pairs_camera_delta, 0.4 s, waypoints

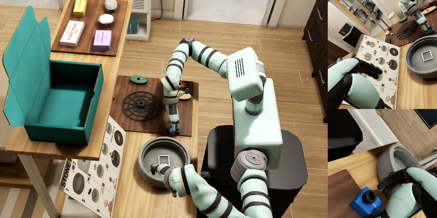R 43 77 1608, -4 63 78, 11 78 -62, 48, tips 13 9 105, 20 69 106, 5 69 105. L 4 231 1144, -5 63 78, 59 65 -49, 81, tips 13 10 103, 18 -89 104, 3 -90 105. Base. Camera 1345, 4 -63 -78

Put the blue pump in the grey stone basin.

R: position x=+1 y=+13 z=+16 grip=+1 thumb thumb_x=+0 thumb_y=+0 thumb_z=+0 index index_x=+0 index_y=+0 index_z=+0 middle middle_x=+0 middle_y=+0 middle_z=+0 | L: position x=+0 y=+0 z=+0 | base forward=+0 left=+0 turn_left=+0.0
